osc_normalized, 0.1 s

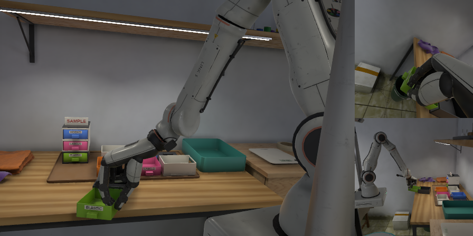R 442 308 56, -1 14 -99, 44 89 12, 0, tips 21 58 176, 33 77 178, 9 76 178, -14 54 85, -32 60 73. Base. Camera -260 461 421, 90 -41 -17, -40 -91 7

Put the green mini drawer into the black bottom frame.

[0.025, -0.018, -0.008, -0.011, -0.015, 0.029, 1.00, 0.000, 0.000, 0.000, 0.000, 0.000, 0.000, 0.000, 0.000, 0.000, 0.000, 0.000, 0.000, 0.000, 0.000, 0.000, 0.000, 0.000, 0.000]
